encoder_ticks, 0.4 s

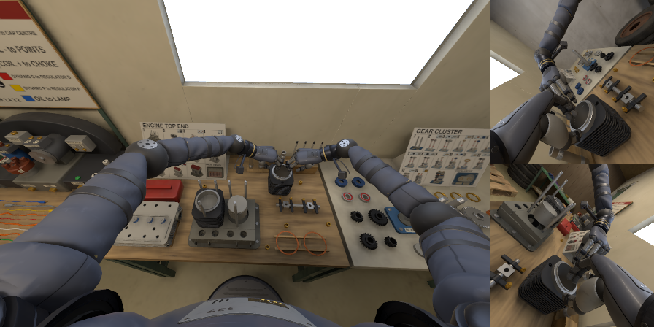R joints 50 41 -57 64 116 -62 -95, 598 -205 160, 21 27 -94, -2 96 27, 25, tips 15 27 124, 24 67 125, 7 67 125, -10 40 66, -21 39 60. L joints 75 8 -109 53 160 -33 -102, 602 -108 165, 18 -35 -92, 11 94 -34, 25, tips 15 -27 124, 23 -67 126, 7 -67 125, -9 -40 65, -21 -39 59. Torso joints 813. Base. Head 2 49. Camera 128 2 741, 65 2 -76, 3 -100 0
2618,2515,1397,2779,3365,1340,963,25,15,27,124,24,67,125,7,67,125,-10,40,66,-21,39,60,2906,2136,807,2649,3873,1674,885,25,15,-27,124,23,-67,126,7,-67,125,-9,-40,65,-21,-39,59,813,0,0,2048,2068,2611

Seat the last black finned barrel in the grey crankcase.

2611,2491,1401,2734,3366,1330,928,25,15,26,124,24,67,125,7,67,126,-10,40,65,-21,39,60,2880,2120,816,2615,3861,1670,877,24,14,-27,124,23,-67,126,7,-67,125,-9,-40,65,-21,-39,59,813,0,0,2048,2068,2611
